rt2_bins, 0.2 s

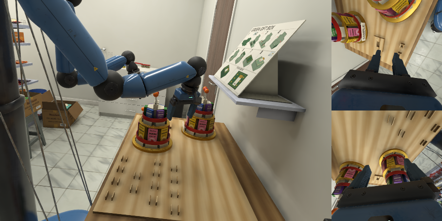R 569 -37 224, -9 25 -96, -95 -32 0, 94. L 439 314 206, 44 -6 -90, -88 19 -44, 35. Base. Camera 339 -821 523, 20 92 -33, 98 -17 11

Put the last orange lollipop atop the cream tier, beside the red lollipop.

0 128 128 128 128 128 128 0 127 160 106 128 128 128 160 128 128 128
